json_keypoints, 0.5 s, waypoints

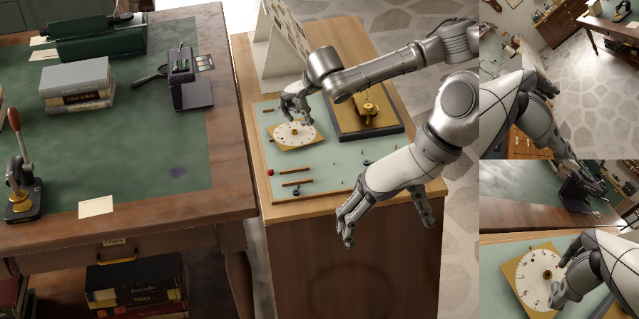R 670 -603 57, -3 3 -100, 64 -77 -4, 15, tips 16 29 122, 18 73 124, 6 47 80, -11 43 72. L 634 237 434, 0 0 -100, -100 0 0, 104, tips 9 10 133, 25 -112 135, 6 -113 135, -11 -113 131. Base. Camera 830 1005 1172, 1 -80 -60, -99 9 -13
{"right": {"points": [672.9, -606.4, 176.4, 658.3, -589.3, 57.3, 680.9, -616.5, 55.8], "thumb": [16.1, 28.5, 122.0], "index": [17.8, 72.8, 123.6], "middle": [6.5, 47.4, 80.2], "ring": [-10.7, 43.3, 71.8]}, "left": {"points": [634.3, 236.6, 554.3, 572.1, 236.8, 434.4, 695.8, 236.7, 434.1], "thumb": [8.8, 10.0, 133.1], "index": [24.9, -112.5, 134.8], "middle": [6.5, -112.6, 135.3], "ring": [-11.3, -113.3, 131.3]}, "base": [0.0, 0.0, 0.000]}

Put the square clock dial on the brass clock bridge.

{"right": {"points": [676.1, -604.3, 149.2, 667.4, -588.0, 29.3, 690.9, -614.9, 29.2], "thumb": [15.9, 28.6, 122.0], "index": [17.6, 72.5, 123.7], "middle": [6.5, 47.6, 80.3], "ring": [-10.0, 43.2, 71.3]}, "left": {"points": [633.8, 236.6, 554.6, 571.6, 236.6, 434.8, 695.3, 236.5, 434.4]}}
